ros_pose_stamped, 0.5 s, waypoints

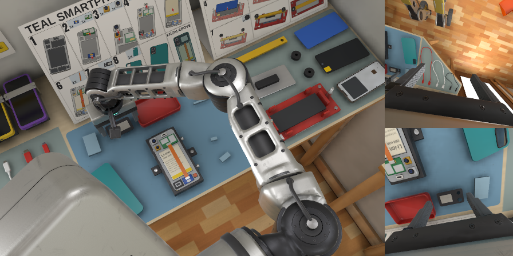R 528 -93 46, -1 0 -100, 7 100 0, 82. L 319 248 288, 0 0 -100, 0 100 0, 110. Base. Camera 72 -38 981, 33 -21 -92, -54 -84 0
right_pose: {position: {x: 0.5275, y: -0.0925, z: 0.0461}, orientation: {x: -0.037, y: -0.999, z: 0.001, w: 0.004}}
right_gripper: {position: 0.0824}
left_pose: {position: {x: 0.3188, y: 0.2476, z: 0.2881}, orientation: {x: 0.000, y: 1.000, z: 0.000, w: 0.000}}
left_gripper: {position: 0.1100}
base: {forward: 0.0000, left: 0.0000, turn_left: 0.000}

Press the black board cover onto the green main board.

right_pose: {position: {x: 0.5333, y: -0.0899, z: 0.0396}, orientation: {x: -0.036, y: -0.999, z: 0.001, w: 0.001}}
left_pose: {position: {x: 0.3188, y: 0.2475, z: 0.2880}, orientation: {x: 0.000, y: 1.000, z: 0.000, w: 0.000}}
base: {forward: -0.0002, left: 0.0001, turn_left: 0.000}
